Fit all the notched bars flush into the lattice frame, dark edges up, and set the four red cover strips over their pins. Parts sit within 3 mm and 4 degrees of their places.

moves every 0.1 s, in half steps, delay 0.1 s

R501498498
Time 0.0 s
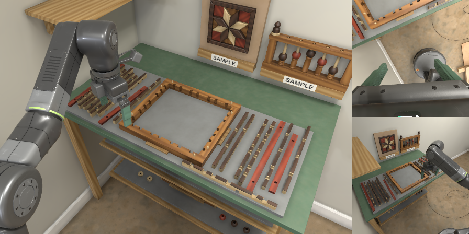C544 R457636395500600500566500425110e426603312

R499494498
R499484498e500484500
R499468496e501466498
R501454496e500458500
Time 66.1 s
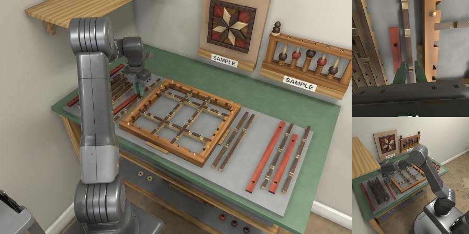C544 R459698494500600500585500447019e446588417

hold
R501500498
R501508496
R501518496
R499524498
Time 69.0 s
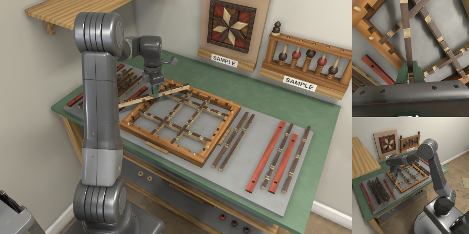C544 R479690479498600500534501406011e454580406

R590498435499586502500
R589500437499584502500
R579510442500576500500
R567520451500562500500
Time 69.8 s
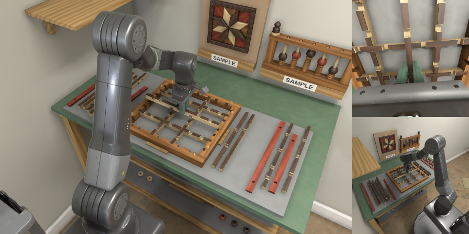C544 R507695459498600502448500415011e468578398

R499498498500500500500
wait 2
R501504498
R501508498500502500500
R499510498
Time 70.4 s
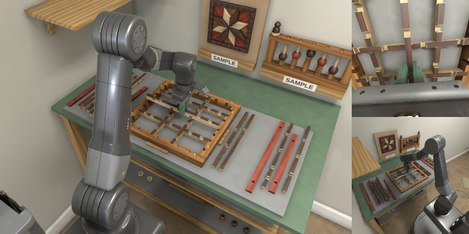C544 R507695459498600502448500415011e468578399

R499508498
R501506496
R503506497
R503504497500500500500
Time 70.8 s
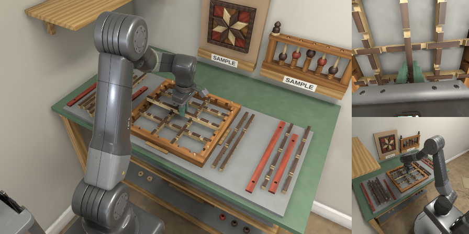C544 R507697459498600501447500415011e468578400

R501504498499500498500
R501508498499500498500
R501510498499500498500
R499510498
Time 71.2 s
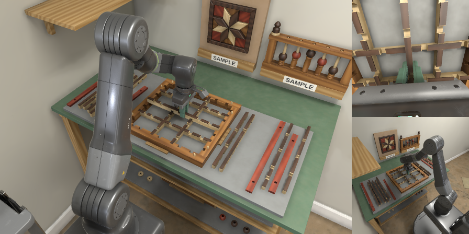C544 R507699459499600501447500415011e469579401

R499510498
R498510499
R498510499
R501510498
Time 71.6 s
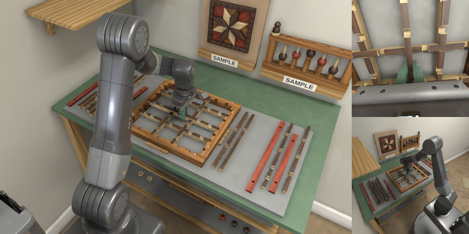C544 R507701459500600500447500415011e469580402

R501508498
R499504498
hold
hold
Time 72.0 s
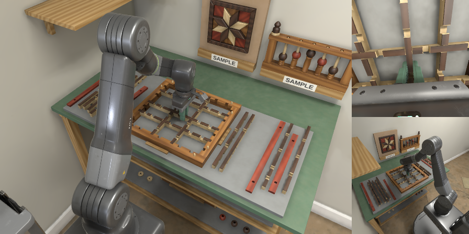C544 R507703459500600500447500415011e469581403

R501498498
hold
hold
hold
R499498498500500500510
R498498499500500500509
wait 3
R501500498
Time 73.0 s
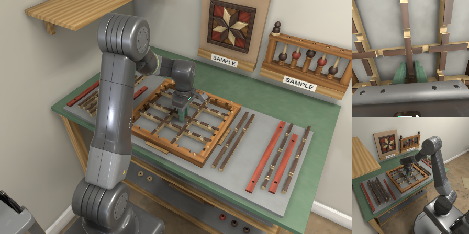C544 R507703459500600500447500415020e469581403

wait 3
R499482498
R499466498
R496448501500498500500
R488442505500494500497
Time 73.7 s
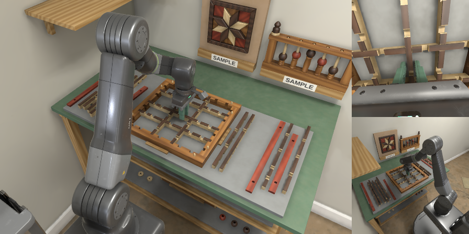C544 R507700459500600500447500415020e468579401

R467458516500480500500
R442484530500466500500
R419498549500452500500
R402498557500442500500
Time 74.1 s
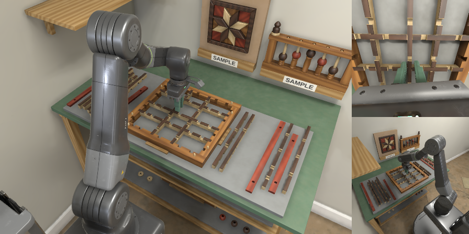C544 R500692463500600500459500409017e464577399

R395498561500436500500
R393500561502436501500
R393500561502436501500
R393498561500436500500
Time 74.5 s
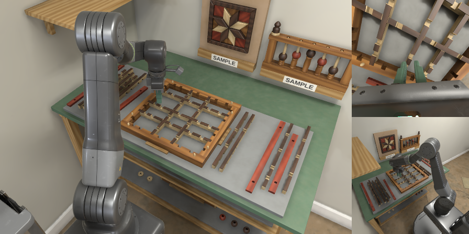C544 R479692476500600500503500400017e455579405

R395498561500436500500
R395498561501436502500
R395498561501436502500
R395502559500438500500
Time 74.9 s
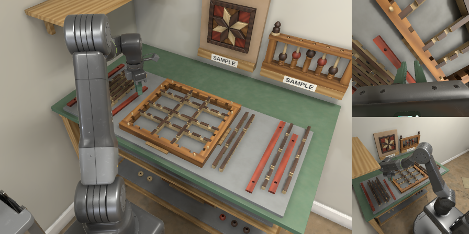C544 R456692490500600500549500413017e445584412

R405514554500444500500
R422524544502452501500
R451526528501468502500
R474520514501484502500
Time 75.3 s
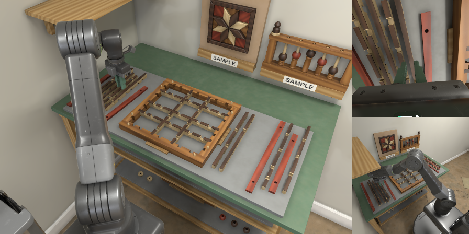C544 R436695502501600500580499441017e435592420

R491510504502494501500
hold
R501498496500500500500
hold
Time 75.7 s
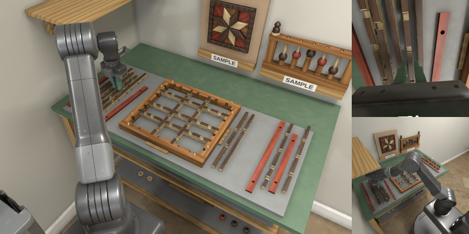C544 R433698504500600500585500447017e433594422

R502500499
R501510498
R499520498
R499524496
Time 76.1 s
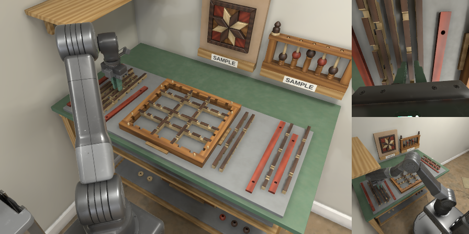C544 R433699504500600500585500447017e433595423

R501524496
R501520498
R501514498
hold
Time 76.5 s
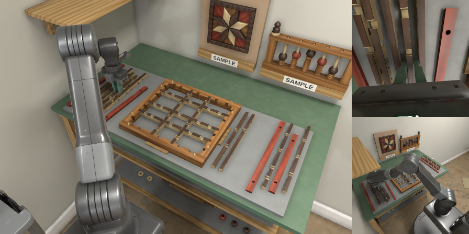C544 R432704504500600500585500447017e432597425

hold
R501498498500500500483
hold
hold
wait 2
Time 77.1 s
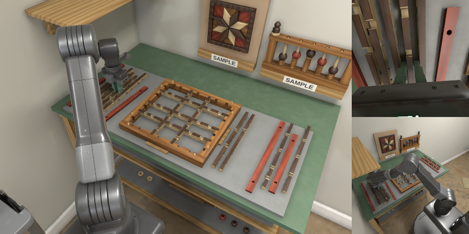C544 R432705504500600500585500447017e432597425

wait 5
R503496497
hold
hold
hold
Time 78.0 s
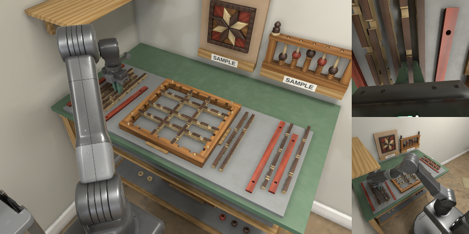C544 R433705504500600500585500447011e433597425

R501480498
R503460497
R513440491
R531434485
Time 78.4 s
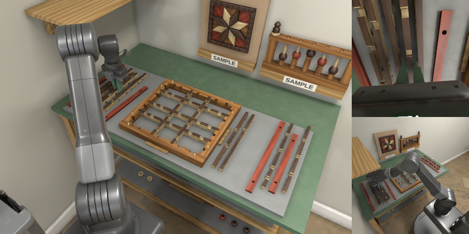C544 R433700504500600500585500447011e433596424

R564452469499500502500
R597478455
R620494445498500501500
R627498442
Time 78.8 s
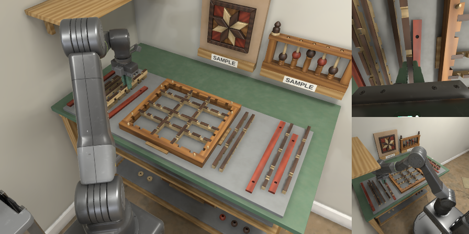C544 R449692497499600500585501447011e440588417

R627498442498500499500
R618498444498500499500
R590498456
R559500472498500499500
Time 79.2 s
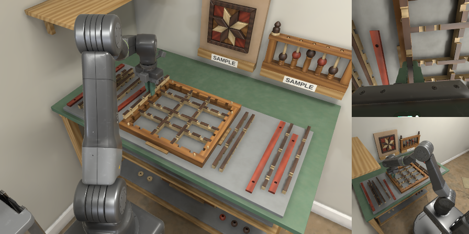C544 R474692485498600498585501447011e452584411

R528506487
R510512494
R501512496
R499510498
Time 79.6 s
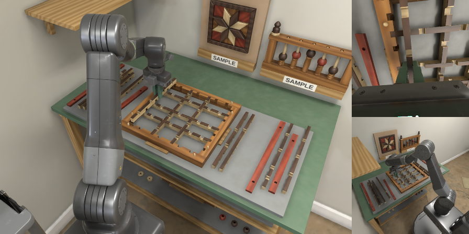C544 R480693483499600498585500447011e456583411

hold
hold
hold
R501500498
R501506498
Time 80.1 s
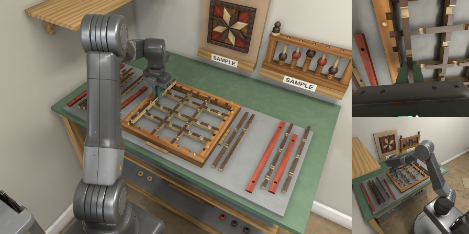C544 R480695483499600498585500447011e456584411

R501510498
R501508498
R501506498
R502504501
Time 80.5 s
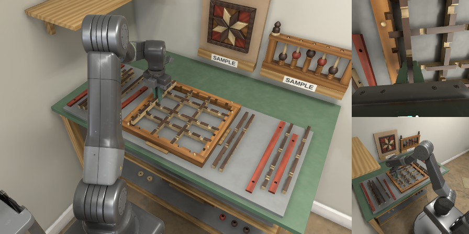C544 R480697483499600498585500447011e456585412

R503504503
R502504501502500499500
R501506498
R501508498504500499500
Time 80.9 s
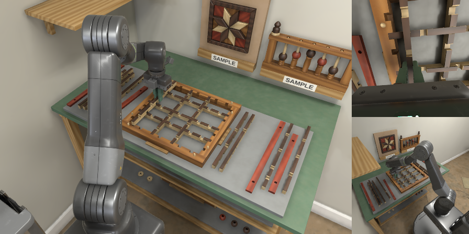C544 R480698483499600499585500447011e456585413

R501510498502500499500
R499508496
R499510496
R499510496
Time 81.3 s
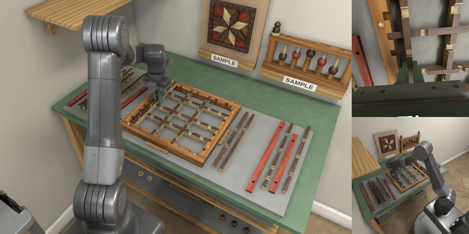C544 R480700483500600500585500447011e456585413

R501510498
R501510498
R501508498
hold
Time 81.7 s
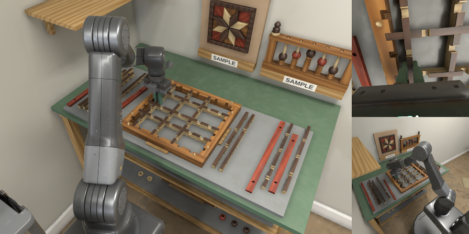C544 R480703483500600500585500447011e456586415

hold
hold
R501500498500500500511
hold
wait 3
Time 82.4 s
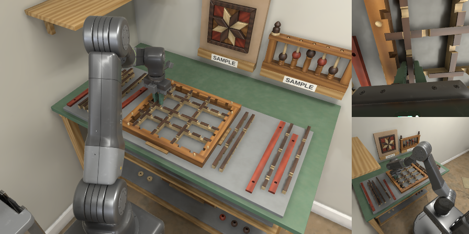C544 R480703483500600500585500447022e456587415

hold
R501480498
R501462496
R503446495
R511442490
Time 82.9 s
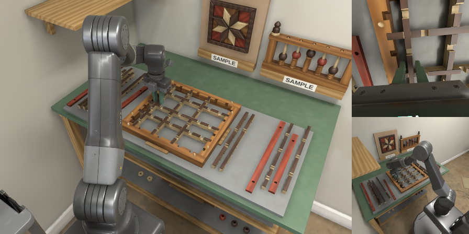C544 R480699483500600500585500447022e456585413

R533458478
R558484460
R585498444
R602500434
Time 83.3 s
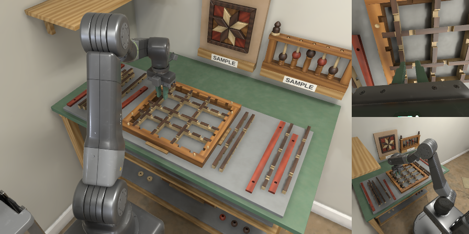C544 R487691479500600500585500447022e458581407

R610498428
R611498426
R608498427
R610498428
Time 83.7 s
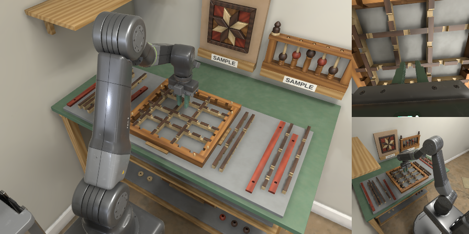C544 R509692464500600500585500447022e468579401

R610498428
R610500428
R610500428
R610498428
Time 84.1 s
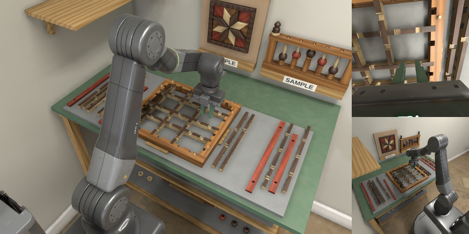C544 R533691449499600500585501447022e479579395

R608498427
R608498429
R610500430
R610500428
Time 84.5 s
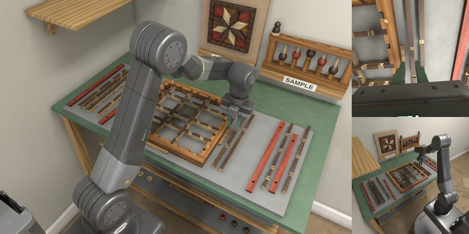C544 R556691433499600500585501447022e491582391

R608500427
R605502431
R595512436
R580524447
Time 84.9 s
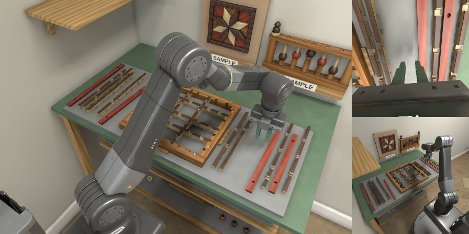C544 R580692418499600500585501447022e505588387

R552526466
R525522482
R506510493
R499502498
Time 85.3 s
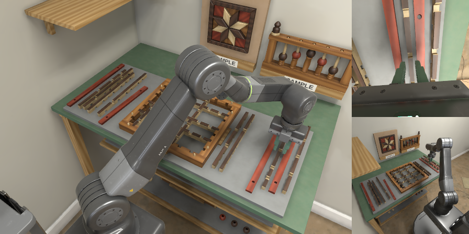C544 R592697410499600500585500447022e515594385

hold
hold
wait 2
R495498503
hold
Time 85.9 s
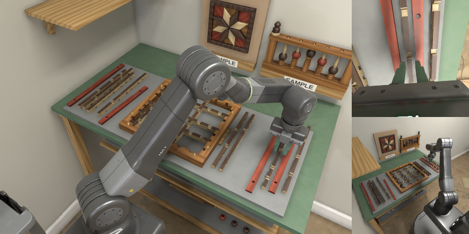C544 R593698410500600500585500447022e515594385

R496498501
hold
hold
R498506499
R496514499
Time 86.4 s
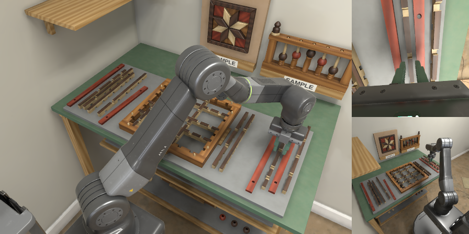C544 R592698410500600500585500447022e515594385

R496520499
R498520499
R498516499
R498510499
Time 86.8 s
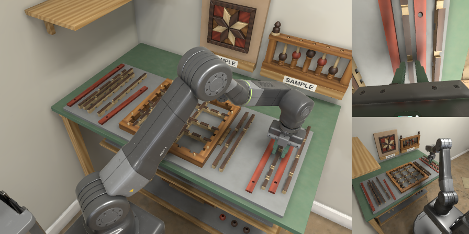C544 R592702410500600500585500447022e516596386

hold
hold
R496498499500500500478
hold
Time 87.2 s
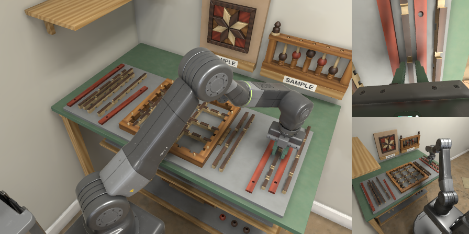C544 R592703410500600500585500447022e516596386

R498498499
hold
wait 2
R490480499501498498500
R479460503501492498500
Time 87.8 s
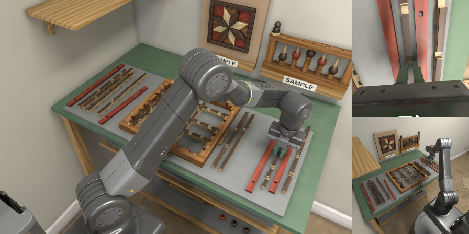C544 R592703410500600500585500447011e517596386

R449436511500478500500
R421428518499466502500
R397442522500456500500
R382470525500448500500
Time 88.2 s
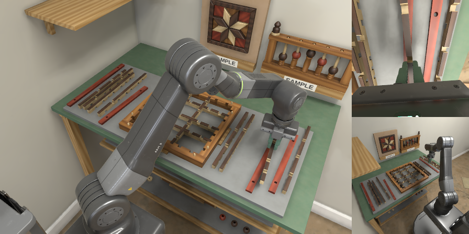C544 R582692412500600500592500460011e507587384

R377490528498446501500
R377496528498446501500
R377498528499446502500
R377498528500446500500
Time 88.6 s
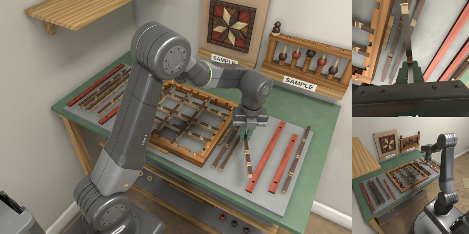C544 R557689418500600499600500498011e490577383

R377498528500446500500
R377498528500446500500
R377498526500446500500
R377500528498446499500
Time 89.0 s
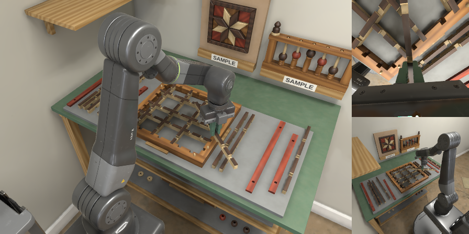C544 R531688424501600499593499538011e474571380

R377500528498446501500
R381500529499446502500
R392510523500452500500
R410520520500460500500
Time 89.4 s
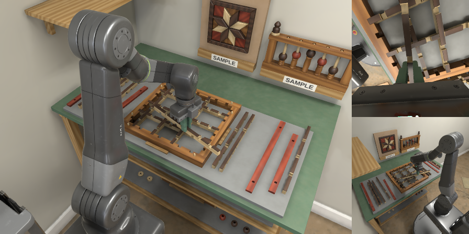C544 R506689431502600498570500571011e462568377

R440520515501474502500
R469516508501486502500
R489510501
hold
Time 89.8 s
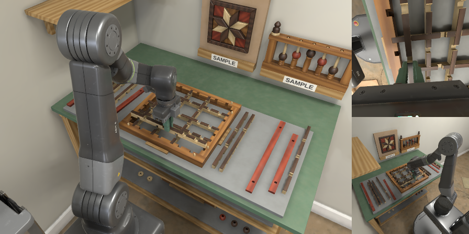C544 R492693434502600499553500585011e457568379

R500500500500500500500
hold
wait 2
R502498499
hold
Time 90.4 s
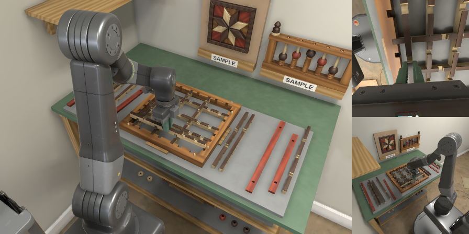C544 R491693434502600499553500585011e457568379

hold
R501500498
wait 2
R500502500
R500506500
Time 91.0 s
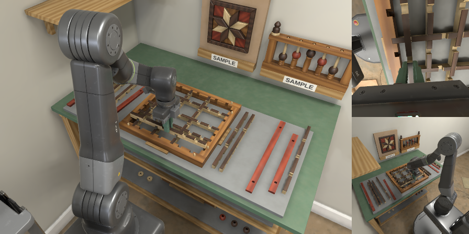C544 R492693434502600499553500585011e458568379

R500508500
R499510498
R498508499
R496504501
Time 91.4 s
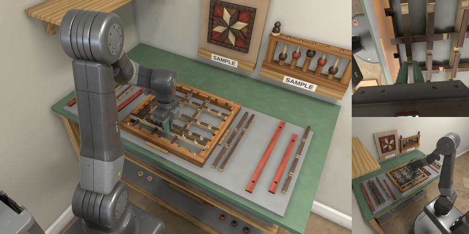C544 R492696434502600498553500585011e458569381

R496504501
R498506499501500502500
R500508500
R501508498501500502500
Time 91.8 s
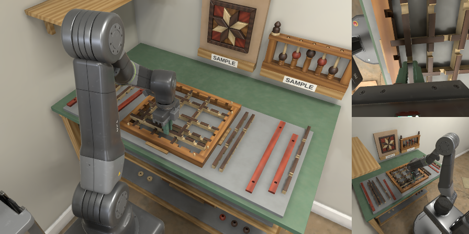C544 R491697434501600499553500585011e458569382

R501510498
R501510498
R501510498
R501510498
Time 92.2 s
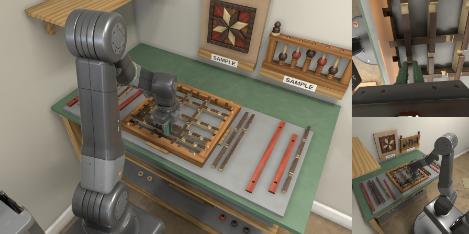C544 R491699434501600499553500585011e459570384

R501512498
R501510498
R501508498
hold
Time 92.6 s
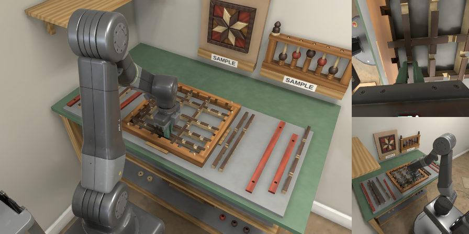C544 R491701434500600500553500585011e460571386

hold
R500500500
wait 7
R500500500500500500510
R500500500500500500508
hold
hold
hold
